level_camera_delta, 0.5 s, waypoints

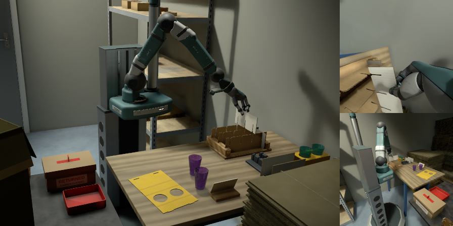R 399 585 1664, 28 80 -53, 85 5 52, 0, tips 16 39 124, 20 53 125, 4 51 125. Base. Camera 760, 1 34 94, 100 -4 0

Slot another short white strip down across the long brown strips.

R498539499500500500500t501514495i500491496m501493497 B500500500
